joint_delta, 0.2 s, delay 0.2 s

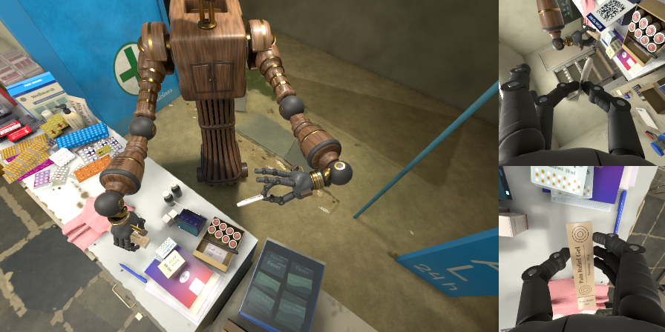R joints 64 10 39 5 -93 21, 782 -348 97, 19 -1 -98, 86 -49 17, 31, tips 0 -25 145, 23 24 147, 0 23 146, -23 23 146. L joints 77 10 27 -103 98 74, 773 129 333, 7 -96 -28, 45 28 -85, 2, tips 0 9 144, 23 -82 144, 0 -10 145, -23 -82 144. Torso joints 789. Camera 1049 -2 978, -51 12 -85, 15 99 5

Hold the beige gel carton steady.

R495500558520434204485t500510498i500494499m500494498r500496498 L498498504500499503498t500490495i500500500m500514494r500500500
